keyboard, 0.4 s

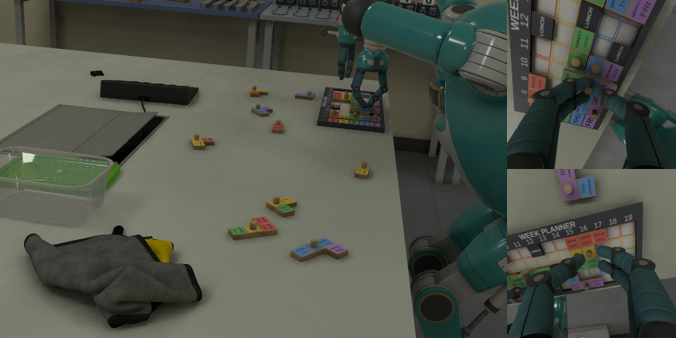R 303 451 2030, 0 100 1, 33 -1 95, 16, tips 0 -17 146, 12 16 147, -12 16 147. L 352 486 1846, -1 100 0, 99 1 11, 2, tips 0 10 145, 12 -9 147, -12 -10 146. Base. Camera 539, 2 36 93, 100 -7 0

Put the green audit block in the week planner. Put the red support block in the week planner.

L> d1 f4 x2
